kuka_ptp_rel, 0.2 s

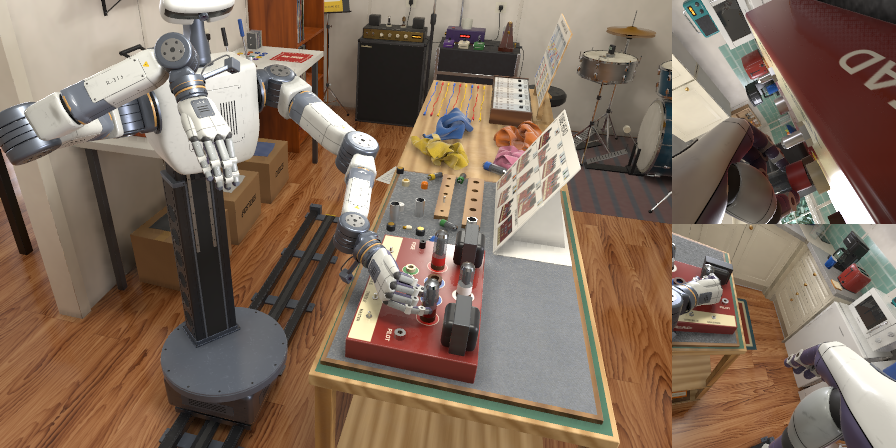R joints 107 45 -72 111 78 -98 62, 521 -167 338, 0 0 -100, 100 0 0, 96, tips 15 -12 123, 21 106 124, 4 106 125, -13 107 122, -28 104 102. L joints 71 12 -81 54 -6 -44 6, 840 110 99, 74 61 -29, -64 77 1, 12, tips 12 -29 124, 15 -67 125, 6 -45 63, -10 -43 56, -22 -42 51. Torso joints 703. Base. Camera 1423 -538 788, -70 50 -51, 58 82 2

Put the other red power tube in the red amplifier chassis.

R: PTP_REL {A1 -0.04, A2 -0.06, A3 -0.04, A4 -0.15, A5 -0.04, A6 0.05, A7 -0.08}
L: PTP_REL {A1 -0.35, A2 -0.38, A3 0.03, A4 -0.89, A5 -0.59, A6 0.54, A7 0.44}
L: GRIP(0.0)
